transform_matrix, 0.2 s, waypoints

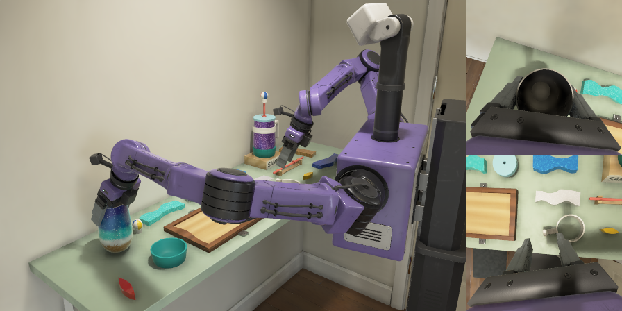R 364 -120 145, 37 0 -93, 0 -100 0, 50. L 681 338 110, 50 -6 -86, -12 -99 0, 84. Base. Camera -101 1101 659, 44 -82 -36, -89 -46 -3
right matrix: 0.929 0.004 0.371 0.364 0.005 -1.000 0.000 -0.120 0.371 0.002 -0.929 0.145; gripper: 0.050
left matrix: 0.856 -0.119 0.504 0.681 -0.102 -0.993 -0.061 0.338 0.507 0.001 -0.862 0.110; gripper: 0.084
base: 0.000 0.000 0.000

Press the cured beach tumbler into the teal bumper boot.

right matrix: 0.928 0.007 0.373 0.364 0.008 -1.000 -0.001 -0.120 0.373 0.004 -0.928 0.145
left matrix: 0.851 -0.122 0.511 0.664 -0.104 -0.993 -0.063 0.329 0.515 0.001 -0.857 0.140; gripper: 0.074
